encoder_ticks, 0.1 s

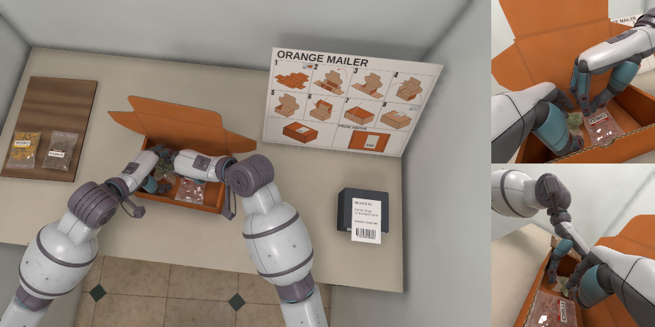R joints 63 21 -33 85 77 -67 -43, 789 17 956, 10 34 -93, 27 90 36, 0, tips 20 52 152, 31 65 155, 5 64 154. L joints 50 23 -27 104 29 -70 37, 783 70 926, 11 -35 -93, -99 5 -13, 61, tips 22 -26 154, 30 -116 155, 6 -100 154. Torso joints 497. Base. Camera 533 -183 1895, 31 4 -95, 12 -99 0
2764,2282,1677,3015,2927,1281,1555,0,20,52,152,31,65,155,5,64,154,2619,2312,1738,3226,2377,1257,2467,61,22,-26,154,30,-116,155,6,-100,154,497,0,0,2048

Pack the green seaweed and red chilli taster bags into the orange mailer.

2763,2282,1677,3015,2927,1281,1555,0,20,51,151,31,65,154,5,65,155,2619,2312,1738,3226,2377,1257,2467,60,22,-27,153,30,-116,155,6,-99,154,497,0,0,2048
